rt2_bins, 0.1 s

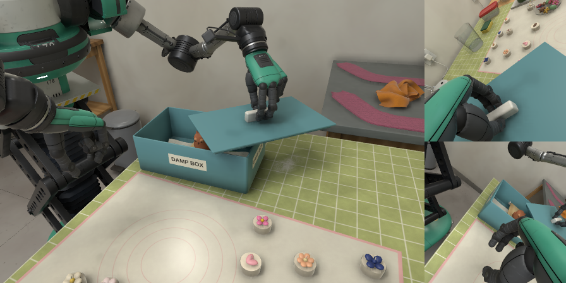R 398 -116 161, 0 1 -100, -24 97 1, 32, tips 15 23 124, 24 70 125, 6 70 125, -10 40 66, -21 39 59. L 563 238 152, 1 -2 -100, -85 53 -2, 10, tips 15 -34 124, 24 -59 125, 6 -59 125, -10 -42 56, -22 -41 51. Base. Camera 848 -298 458, -53 66 -53, 80 60 -5

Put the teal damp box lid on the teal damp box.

0 128 128 128 128 128 128 171 128 128 128 128 128 128 128 128 128 128 128 128 128 128 128 113 119 128 128 128 105 255 128 128 128 128 128 128 128 128 128 128 128 128 128 128 128 128 128 128
